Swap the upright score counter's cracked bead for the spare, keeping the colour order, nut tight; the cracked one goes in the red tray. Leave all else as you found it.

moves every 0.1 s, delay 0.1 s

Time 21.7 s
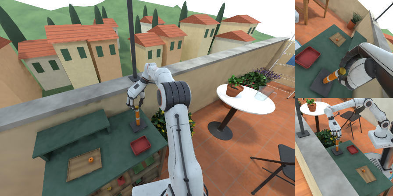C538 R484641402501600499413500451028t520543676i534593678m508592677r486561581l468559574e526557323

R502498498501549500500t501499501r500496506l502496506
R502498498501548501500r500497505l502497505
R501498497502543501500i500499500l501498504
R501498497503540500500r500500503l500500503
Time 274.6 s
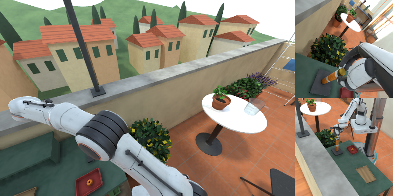C538 R411640344501600499592500539033t521539677i534594678m509593678r485561582l468559575e476562290

R502497499501454501500r500499506l502497505
R502497498501453501500r500501505l501498504
R502497499500453501500r500500503
R502498499500453501500r500500503l500500502
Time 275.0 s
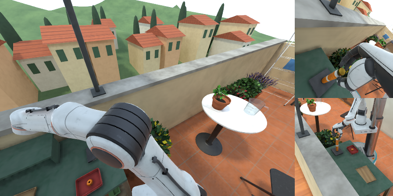C538 R412640344501600499546500589036t521537677i534595678m509595678r486559590l470555582e491547281

R502498499500452502500r500499502l500501502
R503497499500455502500r500499502
R503497500501459502500
R502498500500462503500l501500500
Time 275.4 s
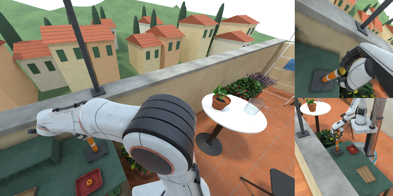C538 R412640344502600499479501598036t521537677i534595678m509595678r486558593l469555585e509538276

R502498500500466502500
R502497502500475502500
R501497501500481502500
R501498501499482502500
